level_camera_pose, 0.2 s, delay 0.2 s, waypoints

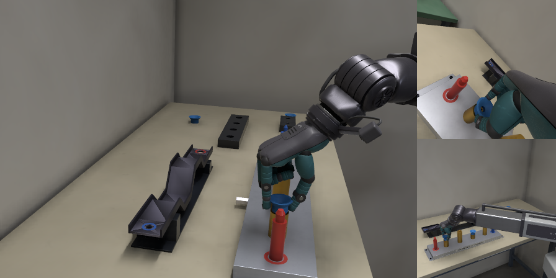R 124 308 617, -3 100 0, -100 -3 -4, 9, tips 16 24 122, 15 64 122, 7 33 70, -8 29 65, -17 31 57. Base. Camera 1214, 1 32 95, 100 -4 0
R531577404497600500400497496009t500500500i500500500m500500500r500500500l500500500 B500500500

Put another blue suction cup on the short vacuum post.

R531577404497600500400497496000t500501498i500496499r500499499l501500501
